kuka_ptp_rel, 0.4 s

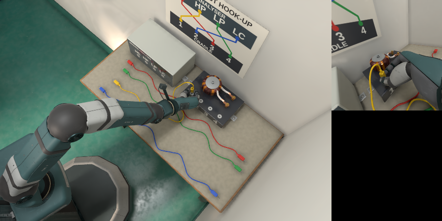R joints 2 43 102 -27 66, 759 14 75, 60 53 -60, 66 -75 0, 2, tips 14 34 124, 16 58 125, 6 44 65. Torso joints 555. Camera 427 -319 1087, 18 30 -94, 84 -54 -2

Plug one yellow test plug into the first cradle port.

PTP_REL {A1 0.06, A2 0.95, A3 -0.66, A4 0.51, A5 -0.73}
GRIP(0.0)
